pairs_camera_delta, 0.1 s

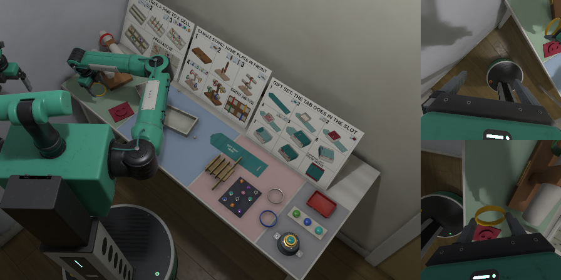R -518 -240 1774, 13 46 88, 38 -84 38, 69. L -769 -205 1509, 1 54 84, 100 1 -2, 110. Base. Camera 1456, -1 -53 -85

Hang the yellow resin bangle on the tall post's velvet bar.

R: position x=+16 y=-4 z=-14 rotation rx=+4.5 ry=-4.4 rz=+6.9 grip=-9 | L: position x=+0 y=+0 z=+0 rotation rx=+0.1 ry=-0.1 rz=+0.1 | base forward=+0 left=+0 turn_left=+0.0
